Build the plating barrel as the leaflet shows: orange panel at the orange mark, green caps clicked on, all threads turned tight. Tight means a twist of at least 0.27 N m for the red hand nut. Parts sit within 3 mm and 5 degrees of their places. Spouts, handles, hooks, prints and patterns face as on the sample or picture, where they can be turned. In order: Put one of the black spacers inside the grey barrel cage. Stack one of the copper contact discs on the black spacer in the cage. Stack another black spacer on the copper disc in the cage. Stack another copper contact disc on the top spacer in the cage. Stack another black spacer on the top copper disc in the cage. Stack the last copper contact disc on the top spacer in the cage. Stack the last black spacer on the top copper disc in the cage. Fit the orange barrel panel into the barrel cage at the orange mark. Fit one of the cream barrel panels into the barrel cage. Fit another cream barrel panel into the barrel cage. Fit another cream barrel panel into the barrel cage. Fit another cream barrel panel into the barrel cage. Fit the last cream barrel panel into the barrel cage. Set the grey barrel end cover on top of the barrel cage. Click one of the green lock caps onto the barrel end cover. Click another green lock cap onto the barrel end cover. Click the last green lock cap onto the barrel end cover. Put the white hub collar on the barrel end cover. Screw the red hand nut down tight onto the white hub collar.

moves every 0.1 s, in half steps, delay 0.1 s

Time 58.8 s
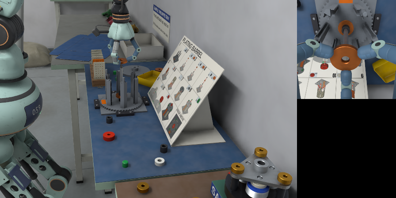C525 R477596534500600500532500595039t500471632i523512631m477513632e408480530

R500524500
R500526500
R500528500
R500540500
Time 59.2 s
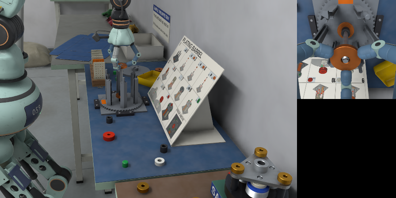C525 R477601534500600500532500595039t500471632i523513631m477513632e411481530

R500552500
R502556499
R500554500
R500542500
